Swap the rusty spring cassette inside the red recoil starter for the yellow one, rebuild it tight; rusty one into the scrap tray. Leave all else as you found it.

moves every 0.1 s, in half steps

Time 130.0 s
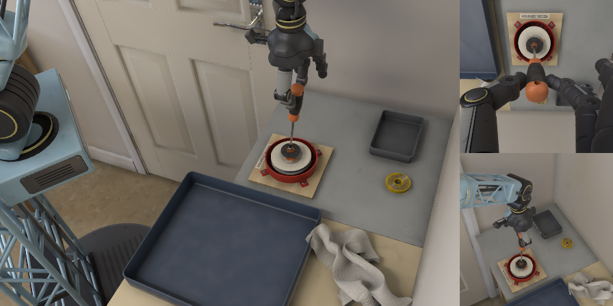C547 R514667449500600499540501592025t500475676i530595676m500523678r470595676e419533441

R495504515500406500500
R493504513500406500500
R490504510500404500500
R490504510500404500500
R488504508500406502500
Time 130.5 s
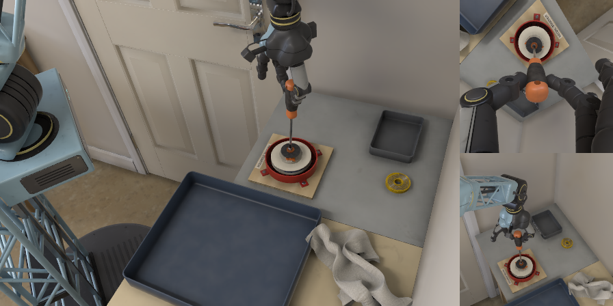C547 R512667452501600499455501589025t500475676i530595676m500523678r470595676e418532435

R487504506500406502500
R487504504500408500500
R487504502500422500500
R490504500500442500500
R496504501500468502500
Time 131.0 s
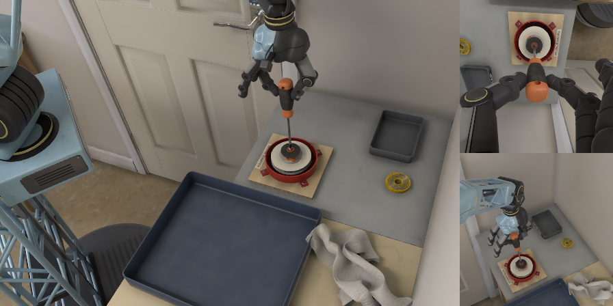C547 R509667452501600500409501541025t500475676i530595676m500523678r470595676e416532429

R498504500500488502500
hold
hold
R498500500
R500496500
R500484500
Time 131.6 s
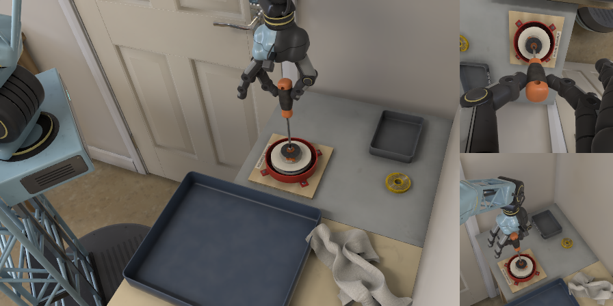C547 R509667452501600500408501539025t500475676i530595676m500523678r470595676e417532428

R502472500500504500500
R511466508500520500500
R523470517498538502500
R538484524495558503500
R550496526495572505500
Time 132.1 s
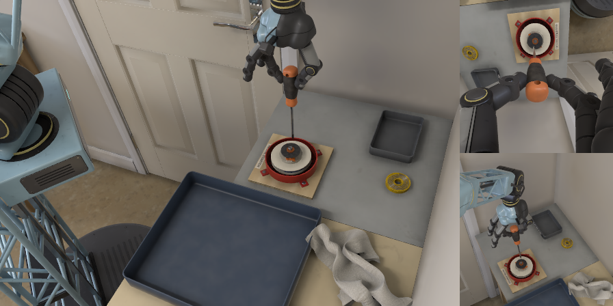C547 R513660455499600498421500562025t500475676i530595676m500523678r470595676e418532432

R557504523495582505500
R560506517495586507500e559538542
R561508513497590507500
R562508508499596508500
R560510497499600508500
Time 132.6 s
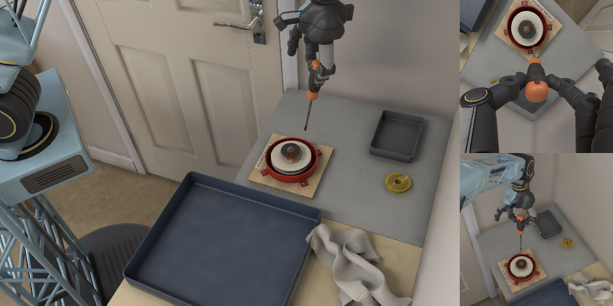C547 R529662460490599499491500600025t500475676i530595676m500523678r470595676e433543441

R553510490500602508500
R545510488502604509500
R536508482505604507500
R524510480507604505500
R514510482509604504500
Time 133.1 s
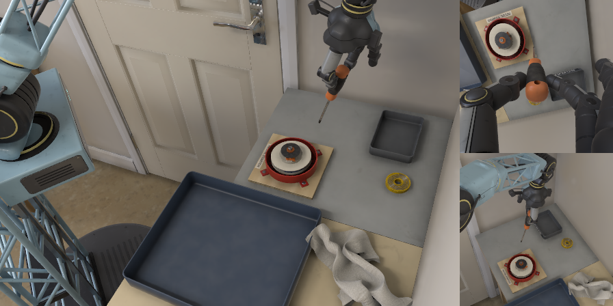C547 R540665457487598514577501564025t500475676i530595676m500523678r470595676e443551443

R501510486510604502500
R491510494510604500500
R481508505510604500500
R475510516511604498500
R471510525511602496500
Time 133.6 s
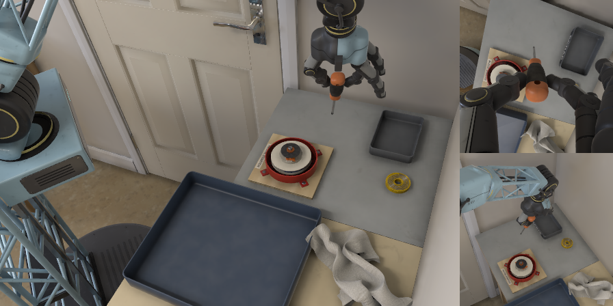C547 R538668457507596527596500473025t500475676i530595676m500523678r470595676e434543445

R471508535509592494500
R474506542505584493500
R479508545503572494500
R486506544503558494500
R492506541503550494500
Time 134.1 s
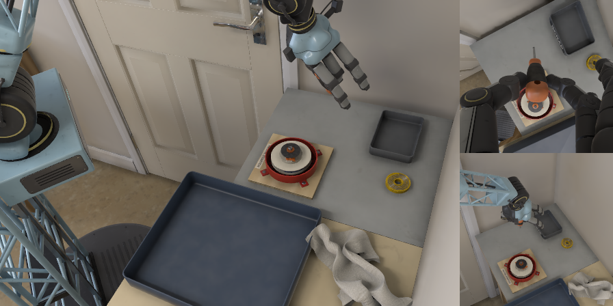C547 R533670467530594519553500415025t500475676i530595676m500523678r470595676e420536457

R492504541501548496500
R493504546501546496500e477500557
R497506546501546496500e482504554
R504508543501544496500e487510561
R505506548499544494500e485516568
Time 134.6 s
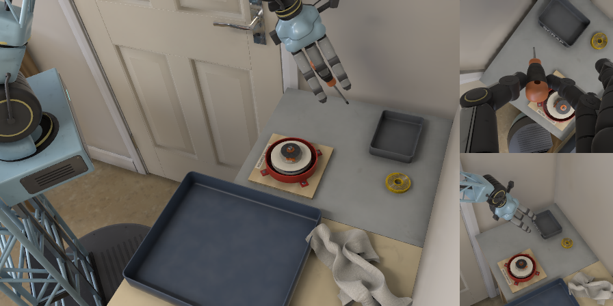C547 R532672478538592506513501401025t500475676i530595676m500523678r470595676e415537472

R503506549499544494500e484520574
R507514548499546496500e490532586
R513528551499546496500e498548599
R513542547499540496500e502554596
R507554528499524496500
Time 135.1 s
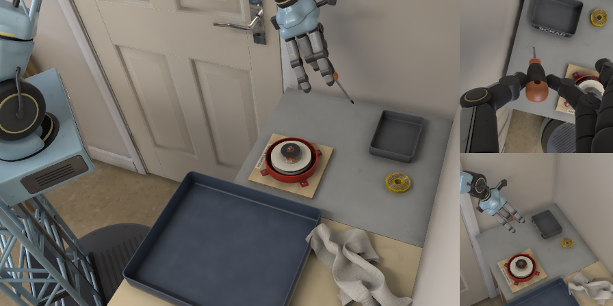C547 R535678491540591489473500404025t500475676i530595676m500523678r470595676e414546494

R503558507
R500552498
R498538500500500500500
R498522500
R500512500
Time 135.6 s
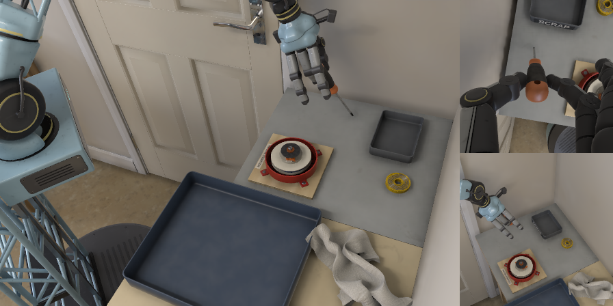C547 R535689492540591487469500405025t500475676i530595676m500523678r470595676e418553500

hold
hold
hold
hold
R496502501502500502500t500523491m500466485
R489508502503500507500t500517494i500499500m500474490r500499501
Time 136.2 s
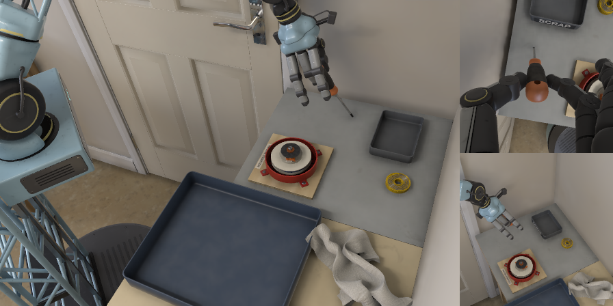C547 R535690492540591487469500405025t500475676i530595676m500523678r470595676e418553500

R481516505504500513500t500514495m500479492
R472524509505500515500t500511497m500482494
R465534512505500517500t500510497m500485495
R463540511505500517500t500508498i500501500m500486496
R466544510505500517500t500508498m500488496
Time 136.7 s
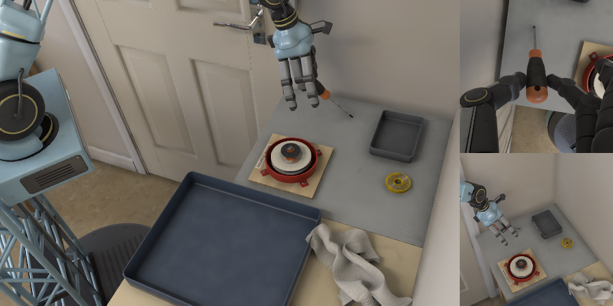C547 R527697494528596491469500405026t500474676i530594676m500524678r470594677e422554497

R468546510507500518500t500507498m500489497
R472548509507500518500t500507498
R474550507505500517500m500490497r500500499
R477552506505500517500t500506498r500501499
R480552506505500515500i500501500m500490497r500502499
